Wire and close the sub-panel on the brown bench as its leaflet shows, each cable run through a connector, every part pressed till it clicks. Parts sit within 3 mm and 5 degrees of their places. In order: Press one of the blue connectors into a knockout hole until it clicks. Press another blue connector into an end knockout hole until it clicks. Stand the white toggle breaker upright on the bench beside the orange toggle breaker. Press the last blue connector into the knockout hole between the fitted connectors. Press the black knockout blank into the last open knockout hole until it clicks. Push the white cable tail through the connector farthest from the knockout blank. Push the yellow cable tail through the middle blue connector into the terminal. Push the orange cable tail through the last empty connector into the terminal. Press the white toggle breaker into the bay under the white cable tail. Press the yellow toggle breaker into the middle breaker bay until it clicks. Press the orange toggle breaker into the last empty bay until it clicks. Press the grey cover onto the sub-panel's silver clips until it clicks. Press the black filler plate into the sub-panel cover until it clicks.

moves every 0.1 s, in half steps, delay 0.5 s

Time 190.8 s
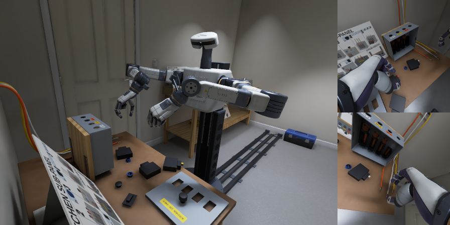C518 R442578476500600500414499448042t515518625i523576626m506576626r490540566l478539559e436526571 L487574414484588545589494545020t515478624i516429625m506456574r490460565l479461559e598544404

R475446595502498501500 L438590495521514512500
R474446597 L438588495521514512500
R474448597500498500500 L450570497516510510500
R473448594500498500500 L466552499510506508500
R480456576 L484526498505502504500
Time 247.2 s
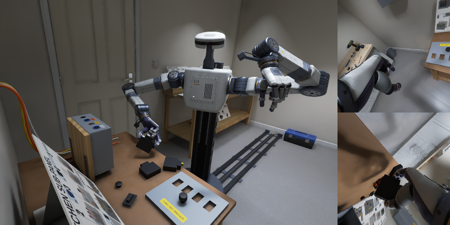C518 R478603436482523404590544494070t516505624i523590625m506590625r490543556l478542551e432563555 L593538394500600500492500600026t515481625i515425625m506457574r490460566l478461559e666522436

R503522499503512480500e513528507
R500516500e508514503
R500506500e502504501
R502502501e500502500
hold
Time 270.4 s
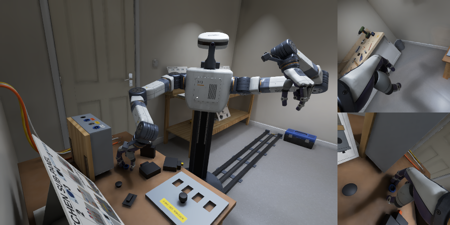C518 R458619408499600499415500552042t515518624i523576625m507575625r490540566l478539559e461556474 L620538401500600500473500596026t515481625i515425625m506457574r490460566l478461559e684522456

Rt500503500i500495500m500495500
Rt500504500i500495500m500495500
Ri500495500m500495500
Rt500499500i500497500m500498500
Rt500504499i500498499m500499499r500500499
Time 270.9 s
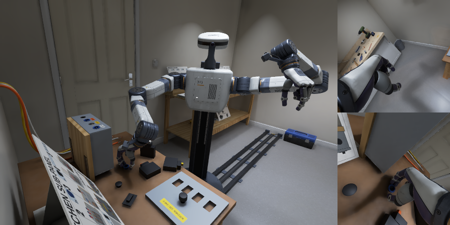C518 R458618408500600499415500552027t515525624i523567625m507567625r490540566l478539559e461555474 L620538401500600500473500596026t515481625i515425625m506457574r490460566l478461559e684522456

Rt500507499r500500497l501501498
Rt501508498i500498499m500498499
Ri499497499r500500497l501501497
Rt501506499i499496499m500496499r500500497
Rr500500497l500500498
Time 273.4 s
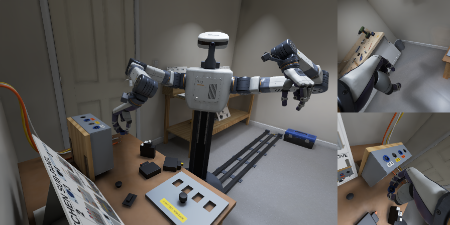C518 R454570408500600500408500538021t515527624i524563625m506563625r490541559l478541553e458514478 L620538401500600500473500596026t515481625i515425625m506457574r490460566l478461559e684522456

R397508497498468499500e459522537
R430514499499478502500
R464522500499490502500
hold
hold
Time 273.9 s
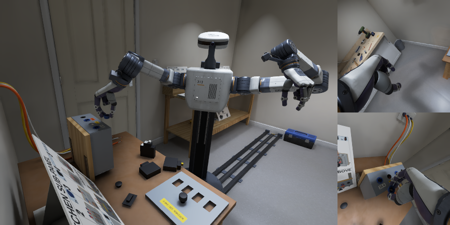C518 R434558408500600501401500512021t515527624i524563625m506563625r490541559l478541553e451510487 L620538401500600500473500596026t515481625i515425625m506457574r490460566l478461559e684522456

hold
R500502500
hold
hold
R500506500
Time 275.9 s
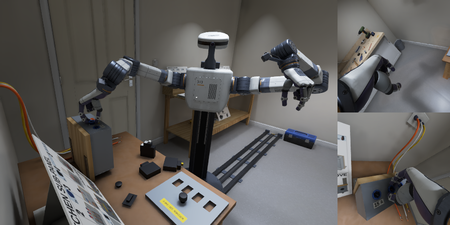C518 R424565407500600500400500502021t515527624i524564625m507563625r490542559l478541553e447515491 L620538401500600500473500596026t515481625i515425625m506457574r490460566l478461559e684522456

Rr500500503l500499504
R501498498r499500503
R501488498l501499504
R502480501m499501500r500500502
R502482501r500500502l500500502
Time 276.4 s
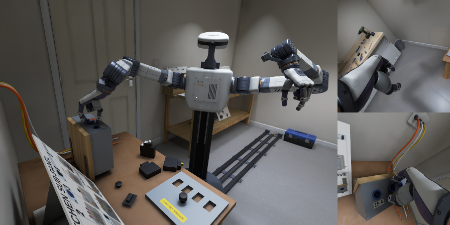C518 R424565407500600500400500502031t515523624i524569625m507569625r490542559l478541554e447515491 L620538401500600500473500596026t515481625i515425625m506457574r490460566l478461559e684522456

Rr500500502l500500501
hold
Rr500499501
hold
Rt500511500i500488500m500488500r500499501
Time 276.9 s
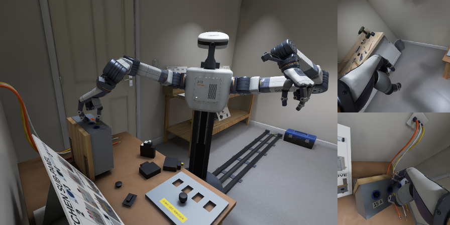C518 R424563407500600500400500502032t515523624i524570625m506571625r490542564l479539559e447514491 L620538401500600500473500596026t515481625i515425625m506457574r490460566l478461559e684522456

hold
Rt500511500i500489500m500489500
Rt500503501
Rt500502500
Rt501501499i499498499m500498499
Rt500502500i499500500m500499500
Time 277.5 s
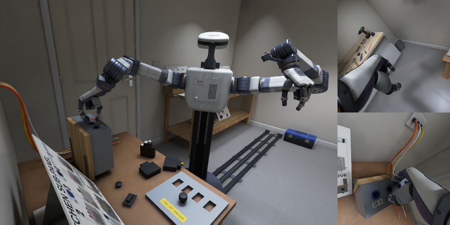C518 R424562407500600500400500502016t515531624i524561626m506562626r490541566l479539559e447514490 L620538401500600500473500596026t515481625i515425625m506457574r490460566l478461559e684522456

hold
Ri500501500
hold
R500502500
R500508500
R500516500
R500520500
R500524500
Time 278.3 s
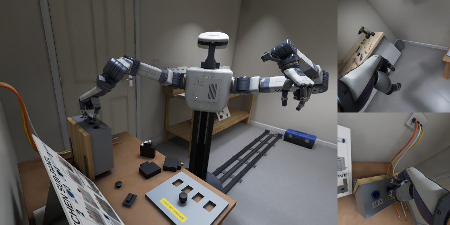C518 R424562407500600500400500502005t515536625i523557625m506556625r490540566l479539559e447514490 L620538401500600500473500596026t515481625i515425625m506457574r490460566l478461559e684522456

R500528500
R500534500i501501501m500501501
R500538500m501502501
R500540500
hold
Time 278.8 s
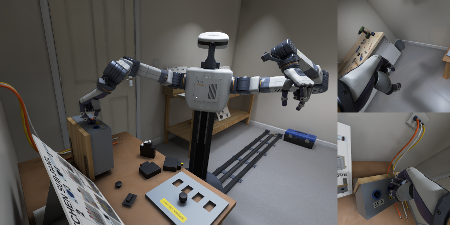C518 R424565407499600499400499503004t515536625i523556625m506556625r490540566l479539559e447515490 L620538401500600500473500596026t515481625i515425625m506457574r490460566l478461559e684522456

hold
R501514498t500488499i502515501m500516501
R503490497504498495500t500477498i500525500m500526500e504488499
R520458497503492497500t500480499i499525500m500527500e507472505
R546432502501484498500t500491500i499514499m499512499e507462511
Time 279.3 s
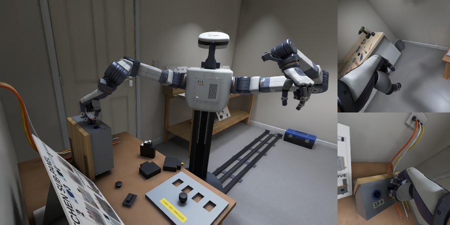C518 R424565408498600498400498503004t515536625i524556625m507556624r490540566l479539559e446516491 L621538401500600500473500596026t515481625i515425625m506457574r490460566l478461559e684522456

R581440505500474500500t500500501i500499500m500498500e504466514
R603468503500468500500m500493501e500478513
R612488495500462500500i500495501e502484507
R608496488501458498500e506486500
R600498476501452498500m500499500
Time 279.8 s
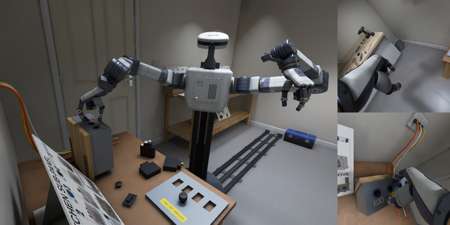C518 R428558407500600500400500497051t515516624i524581625m506583625r490540566l479539559e447512492 L620538400500600500473500596026t515481625i515425625m506457574r490460566l478461559e684522456

R594500463501448498500
R567528454500448500500
R543558445500450500500
R514586448501458498500e498538480
R497600454501468498500
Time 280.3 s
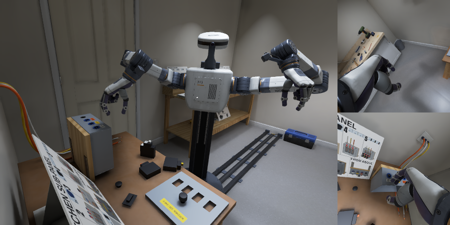C518 R453554406500600500405500468043t515518624i524576626m506576626r490540566l479539559e448508493 L620538401500600500473500596026t515481625i515425625m506457574r490460566l478461559e684522456

R484604462498476499500
R480606467498480499500
R477606469498482499500e500550483
R476610466498482499500
R478608467498482499500
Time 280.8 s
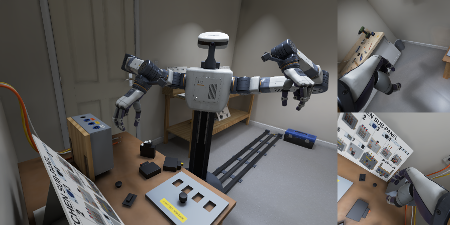C518 R465566394500600501427500432043t515518624i524576626m506576626r490540566l479539559e450512488 L620538401500600500473500596026t515481625i515425625m506457574r490460566l478461559e684522456

R477606469500482500500
R482584474499484502500
R485560482497490501500
R493530491
Re503500497
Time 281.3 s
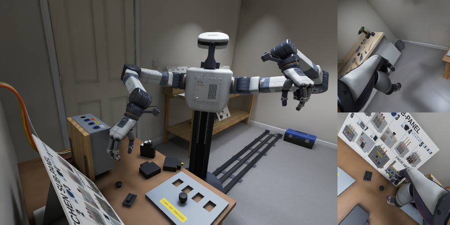C518 R460595384500600501441501419043t515518624i524576626m506576626r490540566l479539559e450528482 L620538401500600500473500596026t515481625i515425625m506457574r490460566l478461559e684522456

R500500500
R498500499500500500500
hold
hold
hold
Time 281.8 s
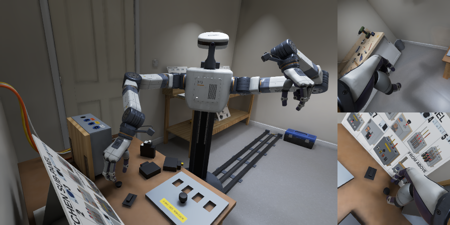C518 R457608380500600500448500415043t515518624i524576626m506576626r490540566l479539559e452536480 L620538401500600500473500596026t515481625i515425625m506457574r490460566l478461559e684522456

R499512502
R499524502
R497536501
R498538499
R498536499
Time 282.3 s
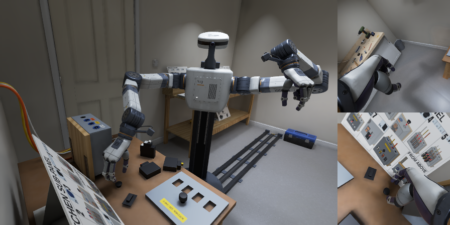C518 R457608380500600500448500415043t515518624i524576626m506576626r490540566l479539559e452536479 L620538401500600500473500596026t515481625i515425625m506457574r490460566l478461559e684522456

R500528500
R499520502
R499516502
hold
hold
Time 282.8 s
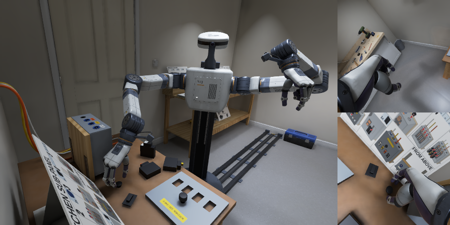C518 R457616380500600500448500415043t515518624i524576626m506576626r490540566l479539559e453540478 L620538401500600500473500596026t515481625i515425625m506457574r490460566l478461559e684522456

hold
R500498500t500505500i500494500m500495500
R500494500
R501492498i500493500m500495500
Rt500504500i500493500m500495500
R500498500t500504500i500493500m500495500
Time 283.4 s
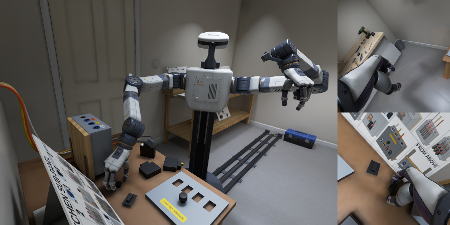C518 R457619381500600500448500415042t515518624i524575626m506576625r490540566l479539559e453542478 L620538401500600500473500596026t515481625i515425625m506457574r490460566l478461559e684522456

Rt500504500i500493500m500495500
Rt500505500i500493500m500495500
Rt500505500i500493500m500495500
Rt500500499i500499499m500497500
Rt500506498i499496498m500498498
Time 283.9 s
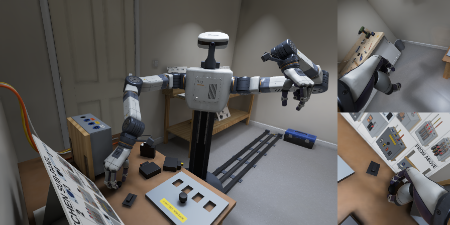C518 R457618380500600500448500415026t515525625i524565626m506567625r490540566l479539559e453541478 L620538401500600500473500596026t515481625i515425625m506457574r490460566l478461559e684522456

Rt501509498r500500497l501500498
Rl501500497
Rt501507499r500500497
R500486500499498502500i499496499m500497500r500500497l500500497
R500462500498496506500e494474504
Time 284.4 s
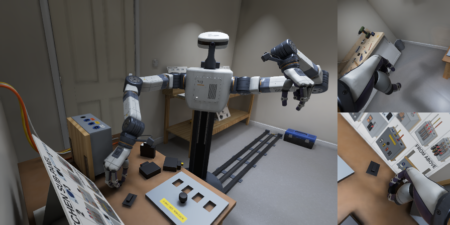C518 R457618381500600500448500415021t515525624i524560626m506563626r490540566l479539559e453541478 L620538401500600500473500596026t515481625i515425625m506457574r490460566l478461559e684522456

R499440502498488516500e494458506
R502432505498476529500r500501498l500501499
R504432508496466541500
R502432507495464545500
R499438508495464545500
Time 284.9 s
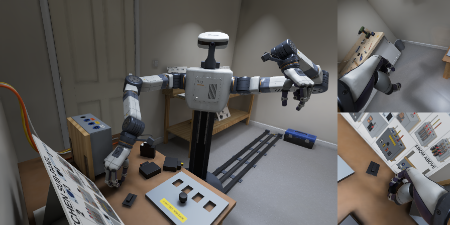C518 R457615380498600499449499414020t515527624i524560626m507564626r490540561l479539555e452539479 L620538401500600500473500596026t515481625i515425625m506457574r490460566l478461559e684521456

R502440507495464545500e489462519
R501442509495462545500e488462521
R501442509495464545500e488466523
R499442508495464545500e484476528
R497442509495464545500e478490532
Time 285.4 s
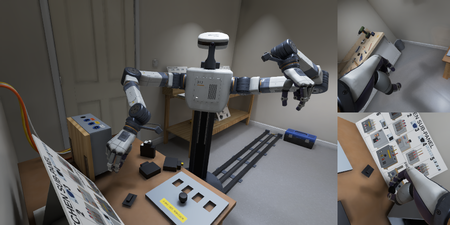C518 R456598382467594491476483404020t515527624i524560626m507564626r490541559l478540554e449529483 L620538401500600500473500596026t515481625i515425625m506457574r490460566l478461559e684522456

R497444509495464545500e477492534
R497442509495464545500e478484537
R497444509495464545500e478488539
R497444509495464545500e475500542
R494448511495466545500e474504544
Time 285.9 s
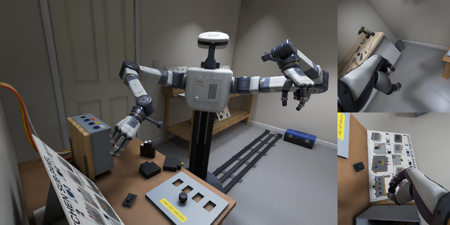C518 R455584383441576474512476404020t515527624i524560626m507564626r490541559l478540554e447522488 L620538401500600500473500596026t515481625i515425625m506457574r490460566l478461559e684522456

R490448511495466545500e478494545
R489452513497466545500e476498549
R486456514497464545500e476506551
R483460517496466547500e478506550
R478466520496466547500
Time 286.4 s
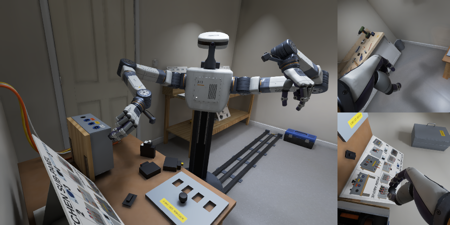C518 R453566385428544447553487416020t515527624i524560626m507564626r490541559l478540554e439520500 L620538401500600500473500596026t515481625i515425625m506457574r490460566l478461559e684522456

R476472521498468548500
R473478522498468548500
R470482523498470548500
R468486525499470551500
R465490528499472551500
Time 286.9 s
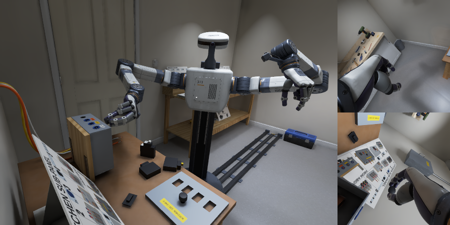C518 R450554388435513425576511436020t515527624i524560626m507564626r490541559l478540554e434520512 L620538401500600500473500596026t515481625i515425625m506457574r490460566l478461559e684522456

R462494529497472550500
R461498531497474550500
R457502531499474551500
R459502532499474551500
R457502531499474551500
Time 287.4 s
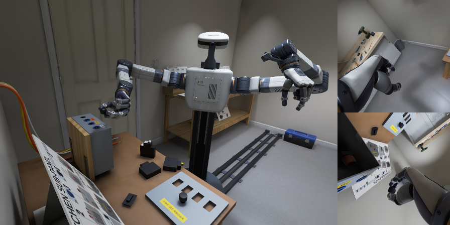C518 R444549394457488410578546457020t515527624i524560626m507564626r490541559l478540554e430522525 L620538401500600500473500596026t515481625i515425625m506457574r490460566l478461559e684522456

R460500530499474551500
R458500530498474552500
R458500530498474552500
R458500530499474551500t502507499m499496498l500501499
R460498528497474550500
